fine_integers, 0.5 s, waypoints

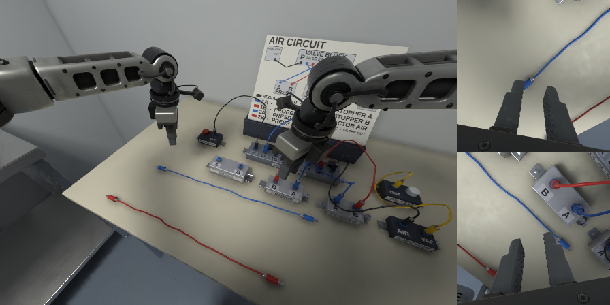R 370 -140 165, 4 4 -100, 57 -82 -1, 24. L 520 173 140, -1 10 -100, -98 -18 -1, 24. Base. Head 0 45. Camera 121 0 475, 71 0 -71, 0 -100 0
37007,-13995,16509,-29745,-9220,-720,2374,51964,17251,14037,-23664,19621,1088,2369,0,0,0,10,7861

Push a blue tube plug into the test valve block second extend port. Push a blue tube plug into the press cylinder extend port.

34779,-17507,11527,-28315,-16553,5240,2374,50571,19922,9503,-17385,21935,3602,2369,-1,-2,1,18,7856
